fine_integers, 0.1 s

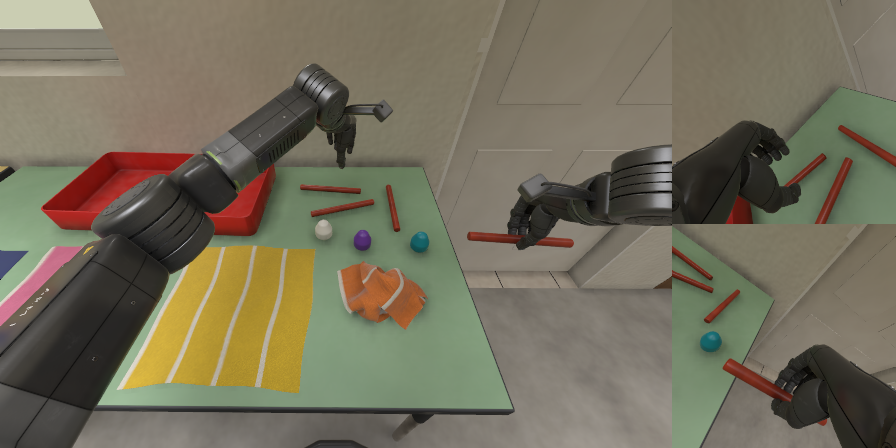R 476 -338 142, 0 0 -100, 99 -15 0, 13, tips 14 31 125, 22 58 125, 4 60 125, -12 61 122, -28 57 109. L 719 -25 162, 10 -2 -99, -96 25 -10, 41, tips 15 -19 124, 21 -75 125, 4 -75 125, -12 -76 122, -28 -78 110. Base. Head 0 38. Camera 144 -4 515, 70 0 -71, 0 -100 0
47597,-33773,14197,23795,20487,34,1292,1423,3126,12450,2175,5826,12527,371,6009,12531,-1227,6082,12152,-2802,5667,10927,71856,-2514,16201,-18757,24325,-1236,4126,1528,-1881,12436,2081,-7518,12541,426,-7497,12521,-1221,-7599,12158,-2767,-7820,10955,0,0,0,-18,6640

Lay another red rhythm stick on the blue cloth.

47557,-33595,14293,23777,20469,7,41,1517,5155,11766,2043,4389,11947,418,5668,12358,-1257,5790,12077,-2789,5704,10927,71830,-2315,16223,-18770,24332,-1279,4132,1533,-1897,12452,2078,-7441,12547,423,-7495,12476,-1224,-7604,12154,-2765,-7885,10956,1173,-2772,-118,-15,6647
